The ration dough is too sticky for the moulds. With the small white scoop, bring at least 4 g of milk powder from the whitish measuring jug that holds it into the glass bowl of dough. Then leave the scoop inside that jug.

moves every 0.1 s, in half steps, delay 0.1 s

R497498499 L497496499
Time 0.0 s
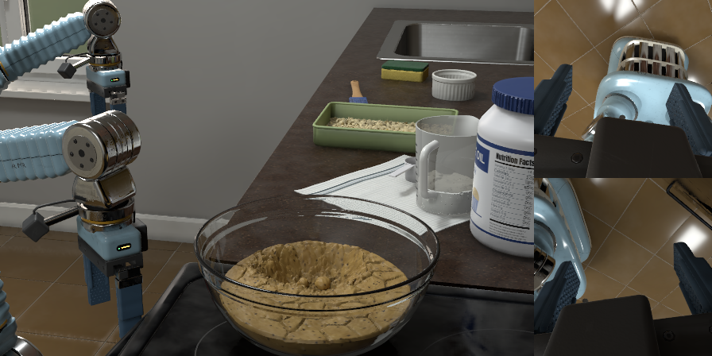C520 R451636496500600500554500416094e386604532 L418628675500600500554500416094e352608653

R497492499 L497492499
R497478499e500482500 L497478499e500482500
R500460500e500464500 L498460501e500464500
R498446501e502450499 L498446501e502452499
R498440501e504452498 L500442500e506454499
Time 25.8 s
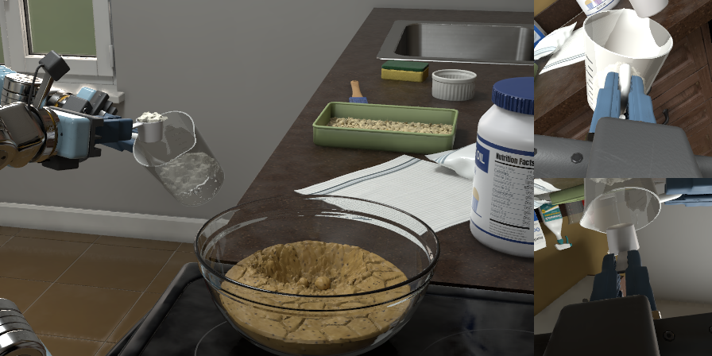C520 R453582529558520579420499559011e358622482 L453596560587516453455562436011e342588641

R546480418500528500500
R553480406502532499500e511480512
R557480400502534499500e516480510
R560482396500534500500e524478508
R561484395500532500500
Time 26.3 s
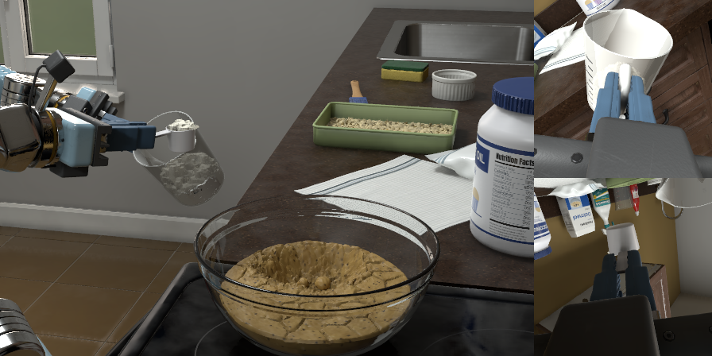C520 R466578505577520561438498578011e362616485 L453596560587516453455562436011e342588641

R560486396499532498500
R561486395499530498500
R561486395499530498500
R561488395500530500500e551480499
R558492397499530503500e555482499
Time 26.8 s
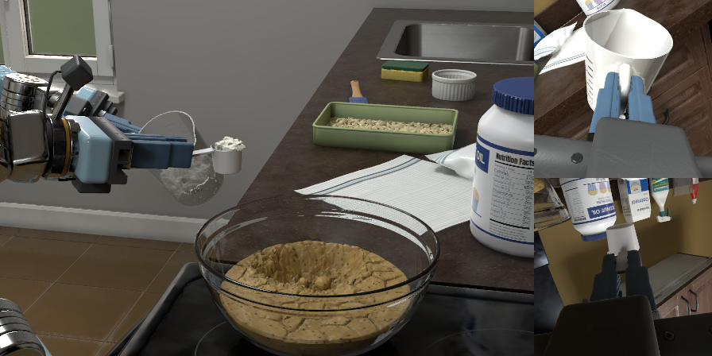C520 R480575482588519543456499590011e370611486 L453596560587516453455562436011e342588641

R556498398498528505500e564482499
R552506400497528508500e568482502
R547514402497526513500e572486502
R542520410496524515500
R535522419495520516500
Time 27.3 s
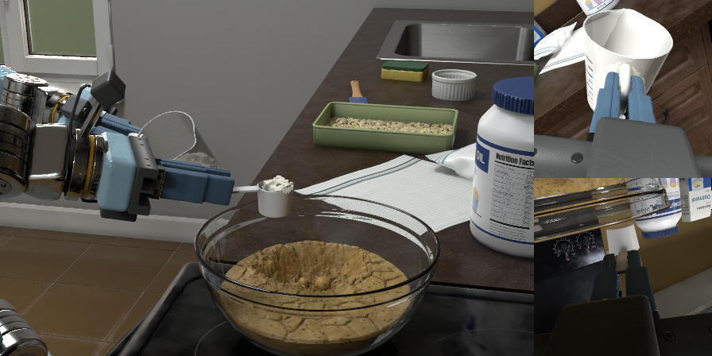C520 R492577457594527523477497597011e386608486 L453596560587516453455562436011e342588641

R527518437494516514500
R519512457496512511500
R510504479
R503500492
hold
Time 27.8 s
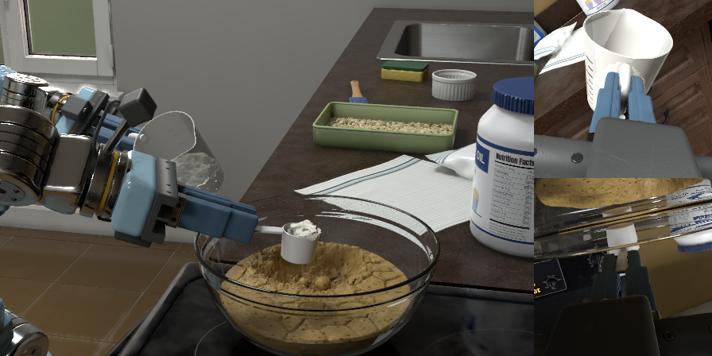C520 R498581445593536513487498599011e400607485 L453596560587516453455562436011e342588641

hold
hold
hold
R498496501471488497500
R498496501440478492500
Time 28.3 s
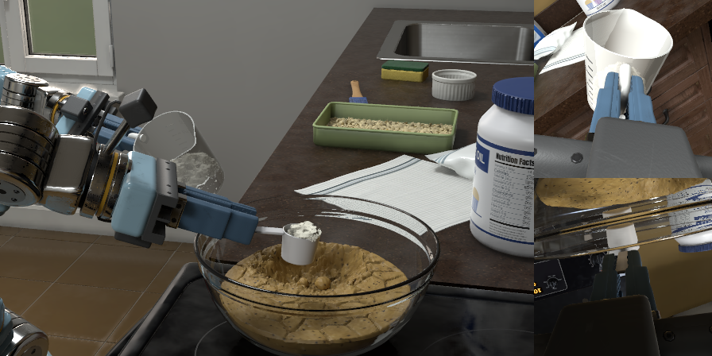C520 R498581445593536513486499599011e400607485 L453596560587516453455562436011e342588641

R499496503416468489500
R497496504408464486500
R498496501401460485500
R498498501398460484500
R498496501396460485500
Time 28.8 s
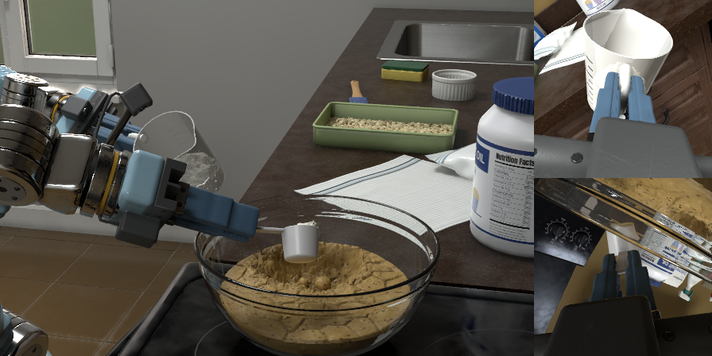C520 R498581445592536513465566566011e400609483 L453596560587516453455562436011e342588641

R496496502394460486500
R496496502394458486500
R499498503395458483500
R498498501395458483500
R498496501395460483500
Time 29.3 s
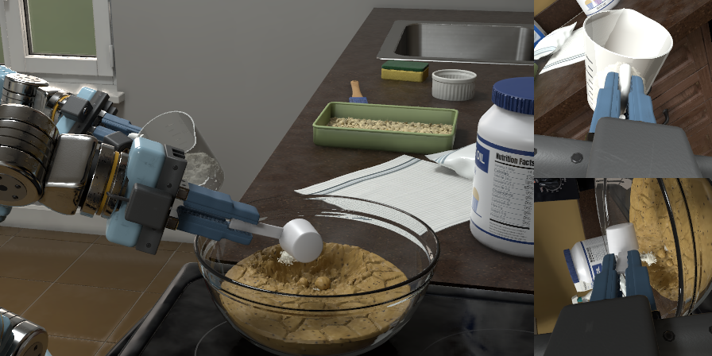C520 R498581445592536513470590468011e401613479 L453596560587516453455562436011e342588641

R498496501399462486500
R498496501409466488500
R498496501440476492500
R496496502473490496500
hold
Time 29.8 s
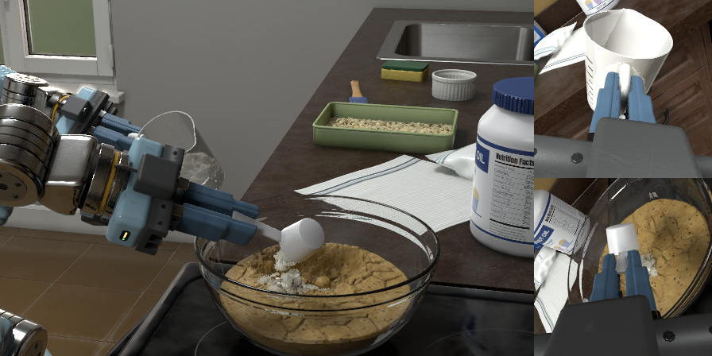C520 R498581445592536513490555417011e402614478 L453596560587516453455562436011e342588641

hold
R499496503500500500500
hold
hold
hold
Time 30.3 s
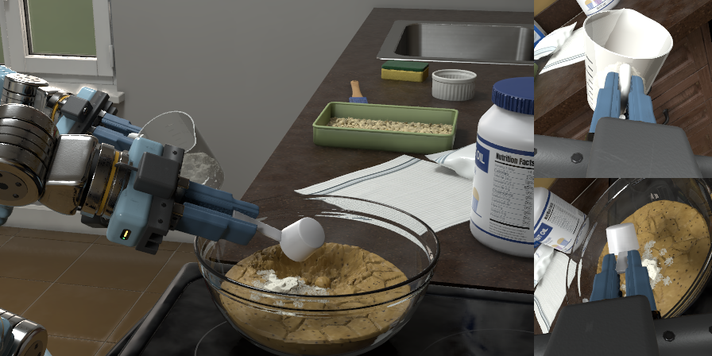C520 R498581445592536513490555417011e401614478 L453596560587516453455562436011e342588641

hold
hold
hold
hold
hold
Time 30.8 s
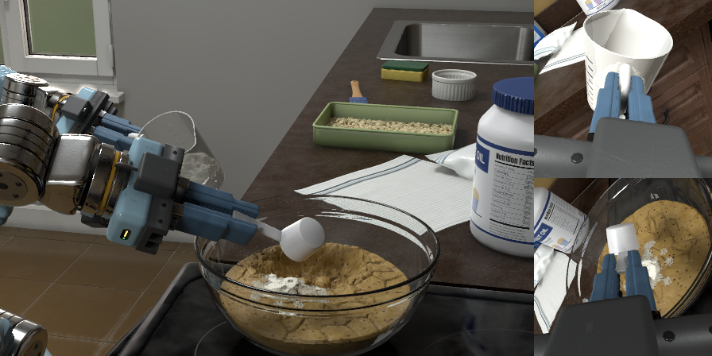C520 R498581445592536513490555417011e401614478 L453596560587516453455562436011e342588641

hold
hold
hold
hold
hold
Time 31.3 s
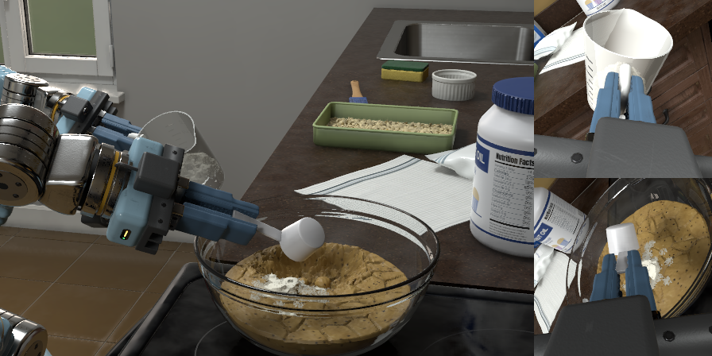C520 R498581445592536513490555417011e401614478 L453596560587516453455562436011e342588641

hold
R493492508512502501500
R487486518524504503500
R479476533544508507500
R472468546558512509500e482490509
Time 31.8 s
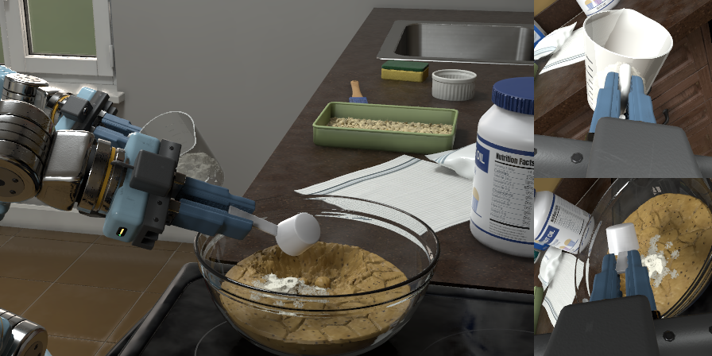C520 R497580447592536515488563424011e401614478 L453596560587516453455562436011e342588641

R464464558573516512500
R459464565582518517500
R455468579583516523500
R449474591580514529500
R445482599577512533500
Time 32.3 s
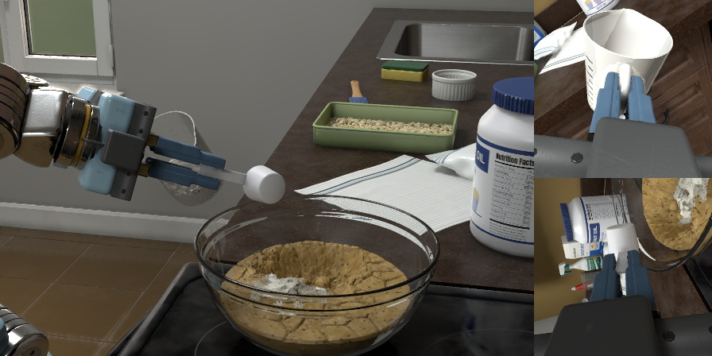C520 R488573462590536524469593478011e393609483 L453596560587516453455562436011e342588641

R443486605575510538500
R442488608576508540500
R443486609574508541500
R440486608573508539500e456492520
R440486608572508540500e453498517
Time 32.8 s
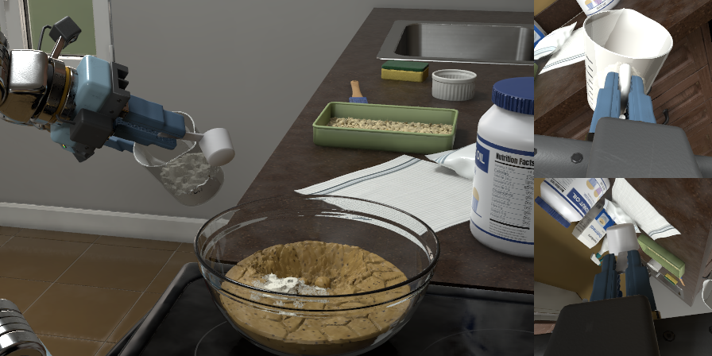C520 R473569490580542543441568543011e380603492 L453596560587516453455562436011e342588641

R440494611567506540500e449500519
R439504614559500542500e450502521
R439518614548494541500e454506516
R440528613536488540500
R447540608525482537500
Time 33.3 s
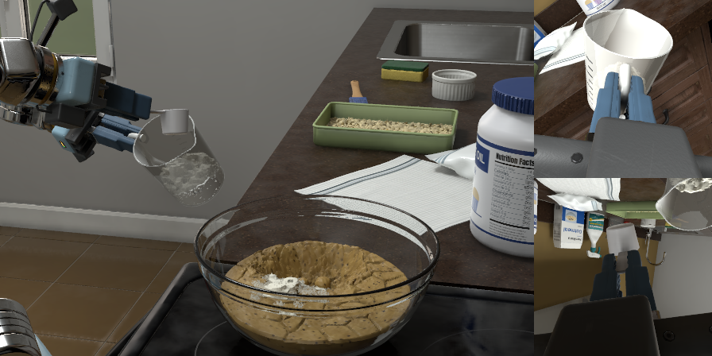C520 R460572517565543562426519564011e368604497 L453596560587516453455562436011e342588640

R455546606520480535500
R477554592514486524500
R503558581507492514500
R521558563503496505500
R526554552
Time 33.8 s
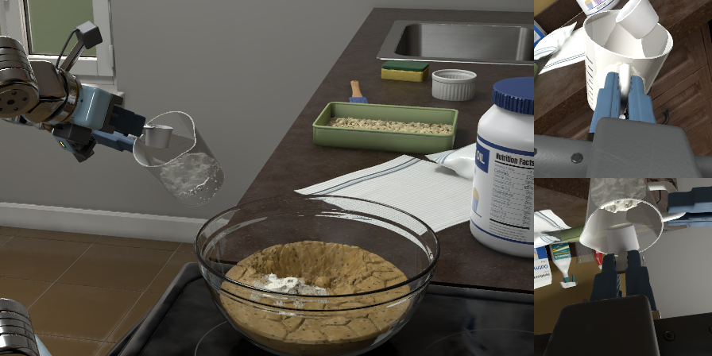C520 R457586538550547572418498558011e363606498 L453596560587516453455562436011e343588640

R527548545e498504492
R526542538
R522538534
R516530528
R509516518
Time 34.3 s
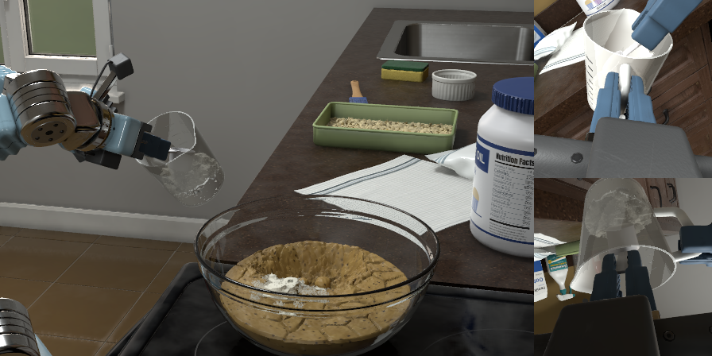C520 R462596546550547573418498558011e363606497 L453596560587516453455562436010e343588640

R504504507500500500510
R499498503500500500509
hold
hold
hold
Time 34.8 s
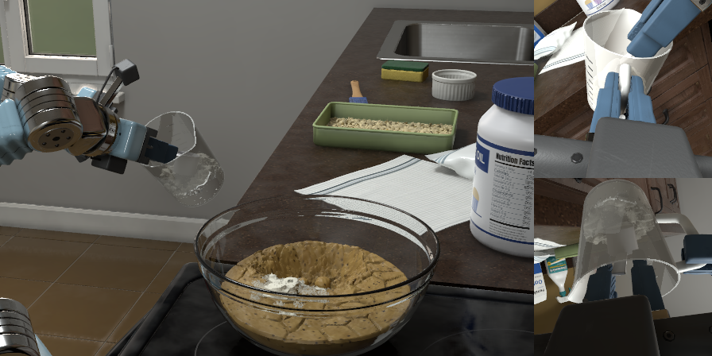C520 R463598548550547573418498558020e363606497 L453596560587516453455562436010e343588640

hold
hold
R488484486
R477470467499500498503
R463454445493500495500
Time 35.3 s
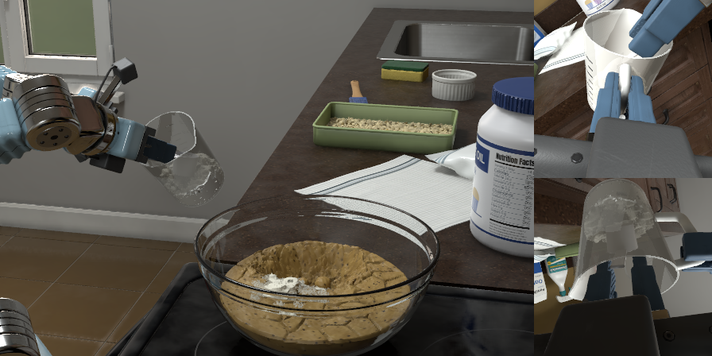C520 R462596546550547573418498558020e363606497 L453596560587516453455562436010e343588640

R460450433486498489500 L499494503497498499500
R472458436472498480500 L507486501490494503500
R489470447461496472503 L517476498483490506500
R501480457455496469500 L526466498476486510500
R504482460452496466500 L530462498471482510500
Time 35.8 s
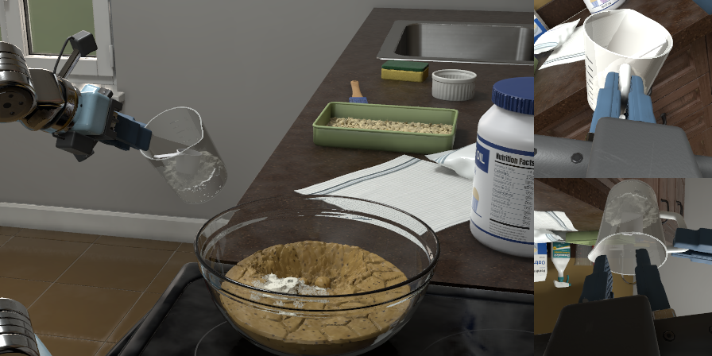C520 R457587531558554562419526553026e361606498 L456593559589516457456553428010e345588639

R503482461453496465500e498504496 L532462497470480511500
R503480458453496465503e497506495 L536462495470480511500
R503480458453496465500e494508496 L544466494470482511500
R504480460452498466500e490506498 L555470490470482511500
R503478461452498468500 L570478483470480511500
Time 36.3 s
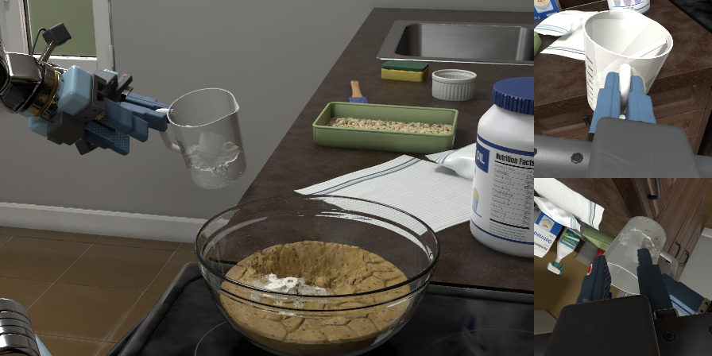C520 R458583521571556544430562534029e361607497 L465586558593516467464531412010e353588634

R503478461454498467503 L582484476470480511500
R503478461456496466500 L591490472470480511500
R503478465457496468500 L591496472471482510500
R502482472465498475500 L574506478479486506500
R499486480476500483500 L553516485486492503500
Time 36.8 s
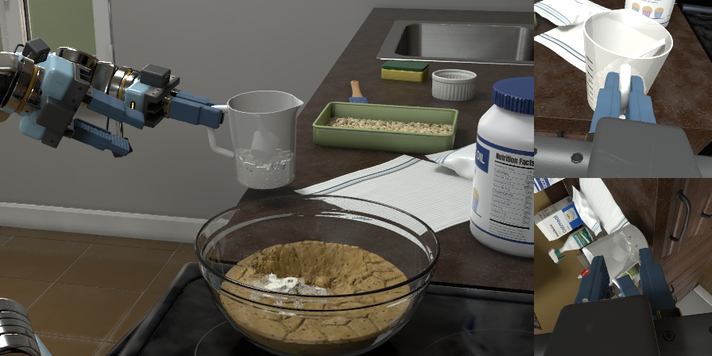C520 R459579511585547525451587501032e357611495 L488585551596521479478503402010e376595616

L525522492493496499500
R496494497496500497500 L508524498
L498516501
L496504502498500501522
hold
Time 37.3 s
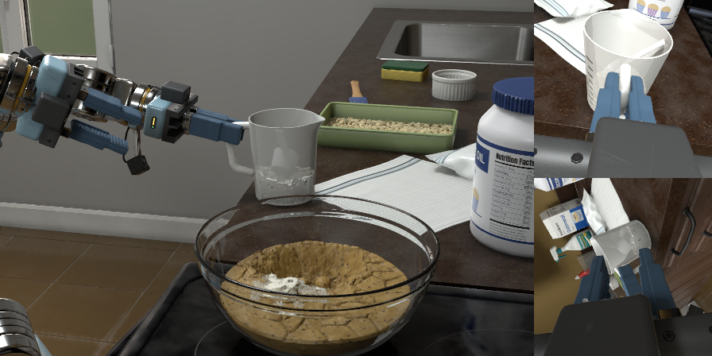C520 R459578510586545522454589497032e356611495 L491590550596520480480500402013e378596614

hold
hold
hold
hold
hold
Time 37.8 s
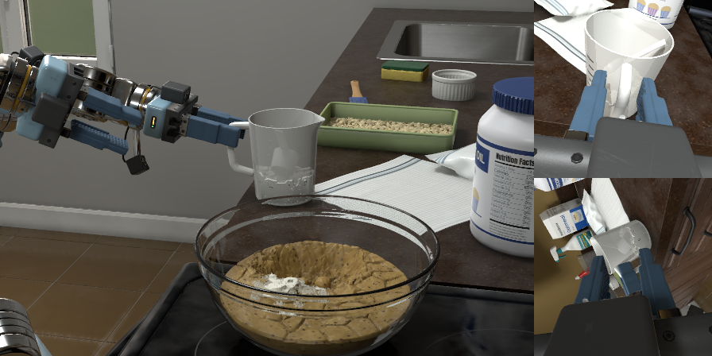C520 R459578510586545522454589497032e356611495 L491590550596521480480499402032e378596614

hold
hold
L474492506
L449486514500500500504
L422480532500498500500
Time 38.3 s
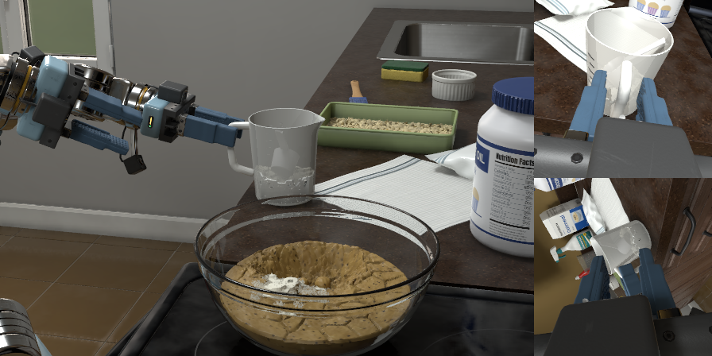C520 R459578510586545522454589497032e356611495 L489590550596521480480499402032e377595615

L415482554501496502505
L425486583501492506500
R500498504497500499500 L441494606502490508500
R500502518489502501500 L457498618501488511500
R500504536479506502503 L460500621501488511504
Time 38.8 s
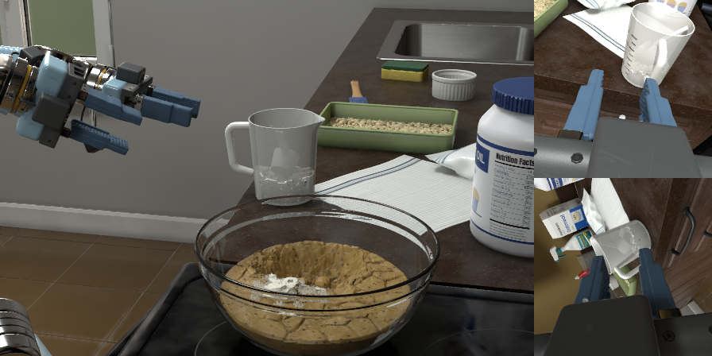C520 R459578511586546521454589495032e356611496 L471587571596524486486499401038e356588631

R501508555463510503500 L461500623501486511500
R502510571453512504500e493470557 L459500624500486509500
R504512579448514504500e497466564 L460500621500486509500
R507512580446514505503 L460498621501486511504
R509512576445512507500 L460498621501486511500
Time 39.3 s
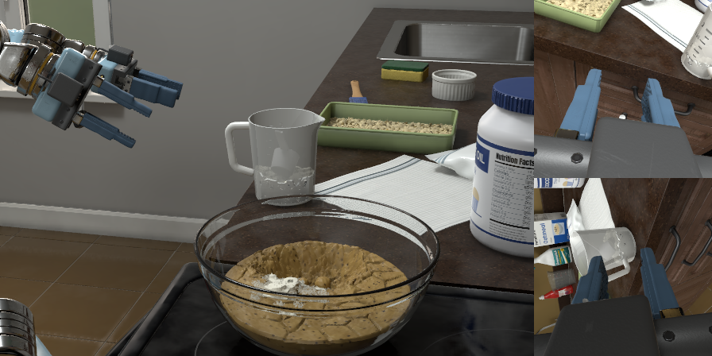C520 R460581527585552493449580468038e354604510 L462588600595532497497499400046e340589643

R514512572446512509500 L459498619500488509500
R520512566446510509500 L459500619500488509500
R527512563446508509500 L459498619500486509503
R533514557445506512500 L462500616501486511500
R536512554446506514503 L465500607502488508500
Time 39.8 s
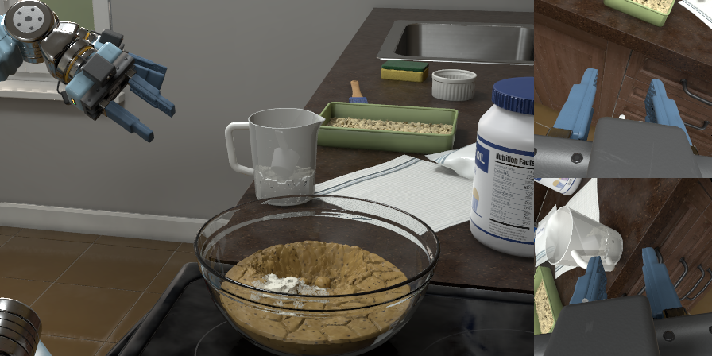C520 R466585543579548463440553441038e361595527 L452588630592539507508499400049e327591649

R539512550448506513500 L471498584501490506500
R540512549448504513500 L479498560500492504500
R540512547448504513500 L488496530
R536510545453504513500 L496498511501498502500
R529506535462504510500e542490544
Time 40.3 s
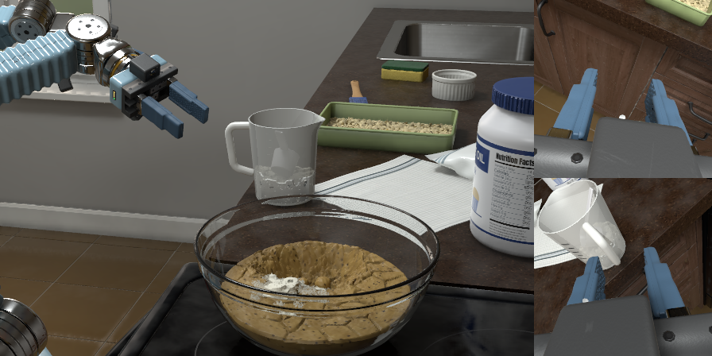C520 R474588554573537442433520429041e371590539 L448588643590542511513500401049e322593651

R521504523474502506500
R510500511486500503500 L498496496
R502498504
hold
hold
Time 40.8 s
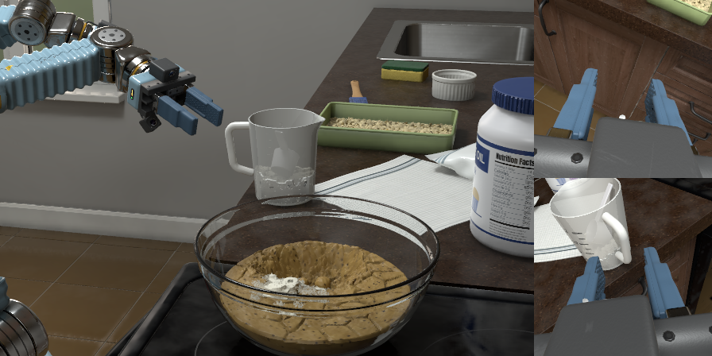C520 R478589559570530435431505428041e377589546 L448588643590542512513500401049e322593651

hold
hold
hold
R497498495 L500498496
hold
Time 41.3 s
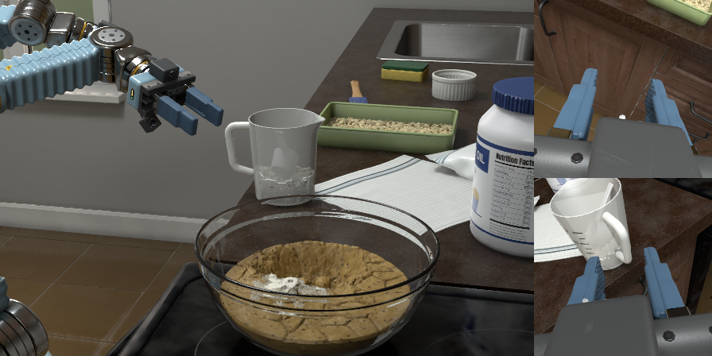C520 R478589559570530436431505427041e377589546 L448588643590542512513500401049e322593651

R497496495
hold
hold
hold
hold
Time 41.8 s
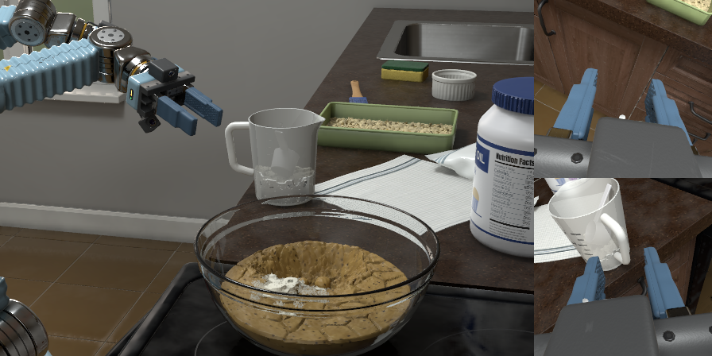C520 R478589558570530436431505428041e377589546 L448588643590542512513500401049e322593651

hold
hold
R499498498
R499498498500500500497
R510504488
R524510477500500500497
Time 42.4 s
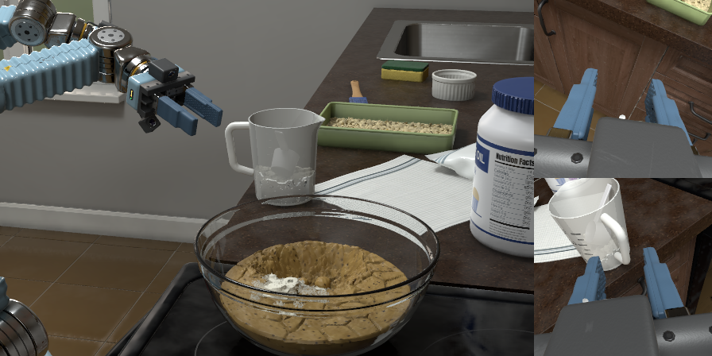C520 R478589558570530436431505428038e377589546 L448588643590542512513500401049e322593651

R537516466 L498498496
R543520460501498502497
R541518461
R534516465
R522508478
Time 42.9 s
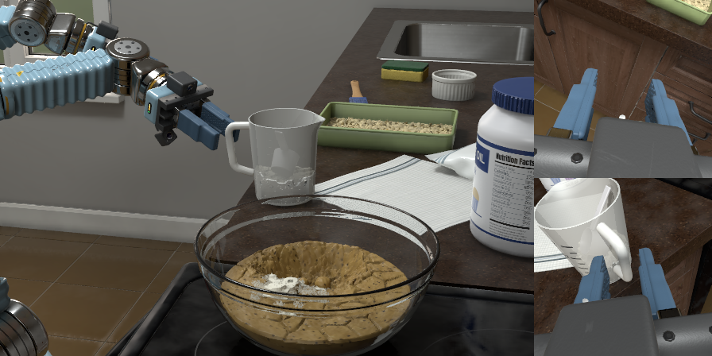C520 R487594550570531436432505427032e381588542 L448588642590542512513500401049e322593651

hold
R501498497
R497498499502500499468
hold
hold
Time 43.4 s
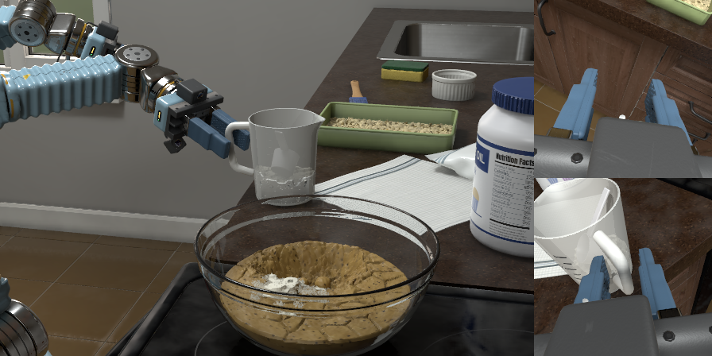C520 R490595548571531436432505427023e382588542 L448588642590542512513500401049e322593651

hold
hold
hold
hold
R498480496
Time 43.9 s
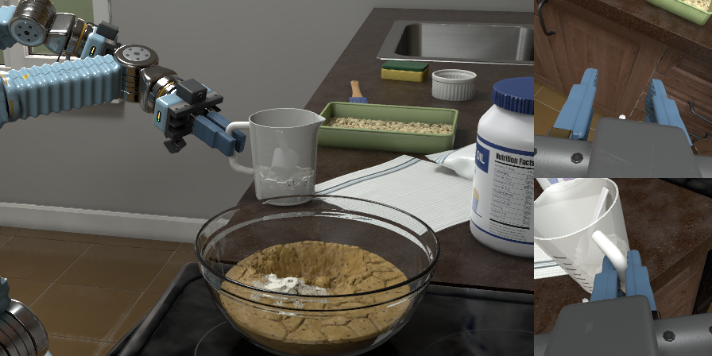C520 R490595548571531437432506427010e382588542 L448588642590542512513500401049e322593651

R498466496
R499458498
R497464499
R497476499
hold
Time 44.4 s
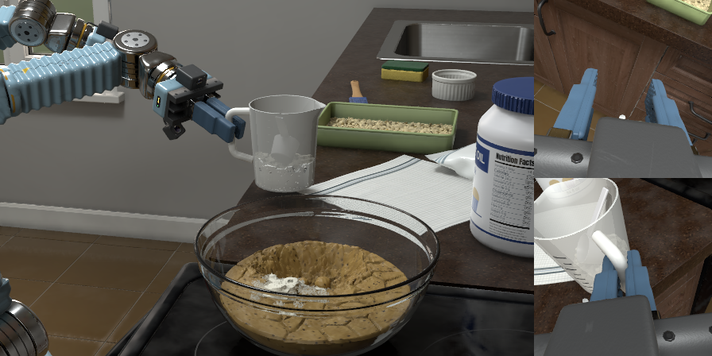C520 R490589548570532437432505427010e383588542 L448588642590542512513500401049e322593651

hold
hold
R497496499499500498500
hold
hold
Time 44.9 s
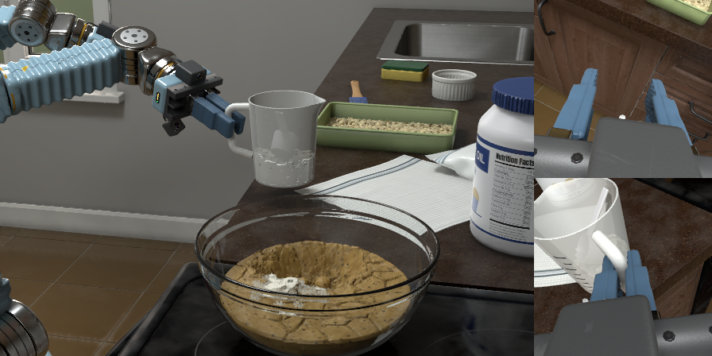C520 R489588548570532436432505427010e383588542 L448588642590542512513500401049e322593651

hold
hold
hold
R499496498
hold
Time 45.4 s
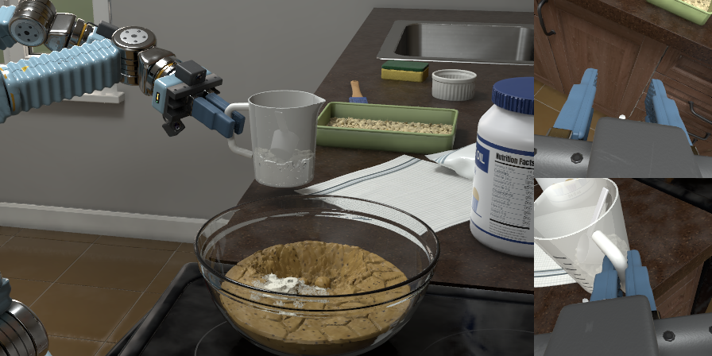C520 R489588548571532436432505427010e383588542 L448588642590542512513500401049e322593651

hold
hold
hold
hold
hold
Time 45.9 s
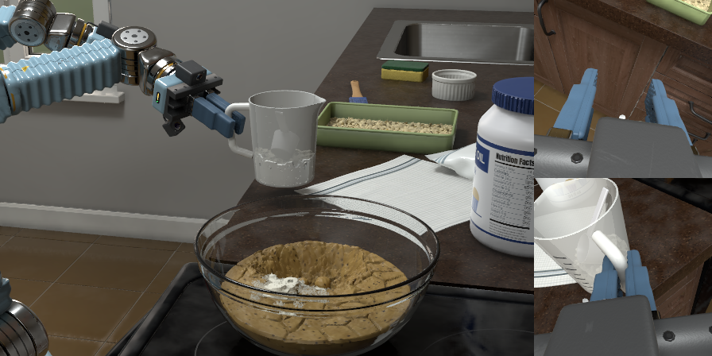C520 R489588548571532436432505427010e383588542 L448588642590542512513500401049e322593651

hold
hold
hold
hold
hold
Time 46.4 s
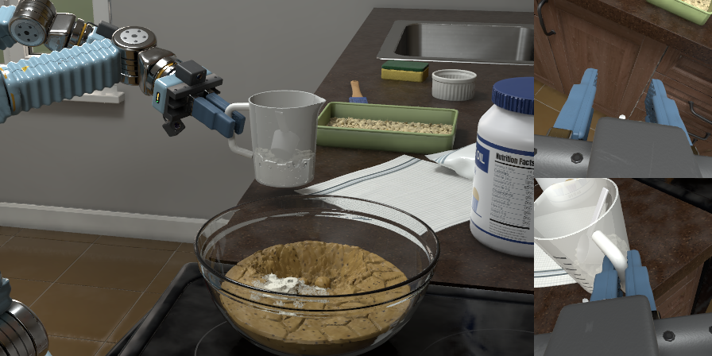C520 R489588548571532436432505427010e383588542 L448588642590542512513500401049e322593651

hold
hold
hold
hold
hold
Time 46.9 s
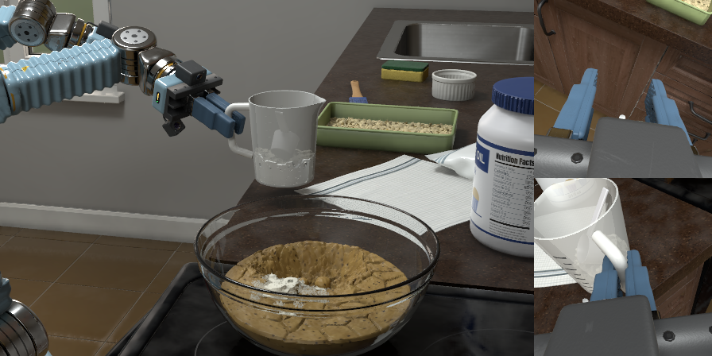C520 R489588548571532436432505427010e383588542 L448588642590542512513500401049e322593651

hold
hold
hold
hold
hold
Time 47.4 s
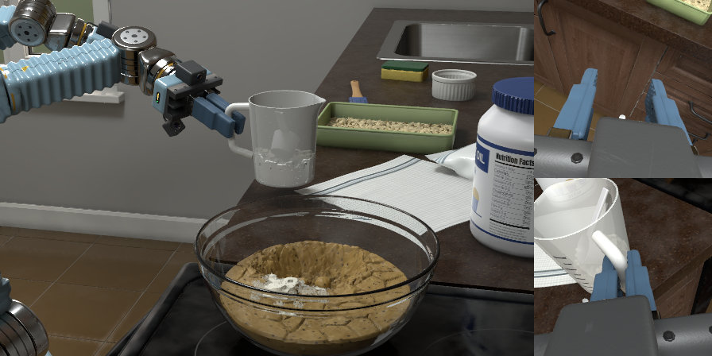C520 R489588548571532436432505427010e383588542 L448588642590542512513500401049e322593651

hold
hold
hold
hold
hold
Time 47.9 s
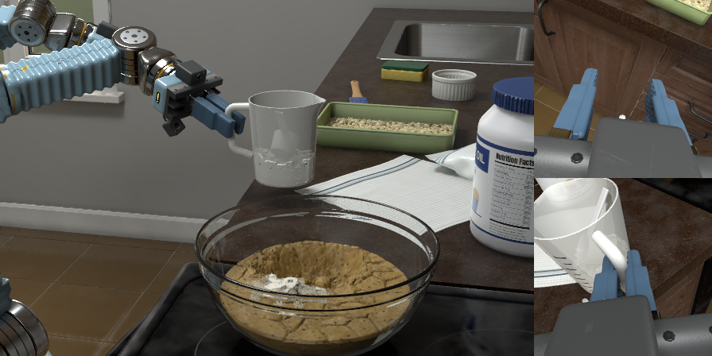C520 R489588548571532436432505427010e383588542 L448588642590542512513500401049e322593651

hold
hold
hold
hold
hold
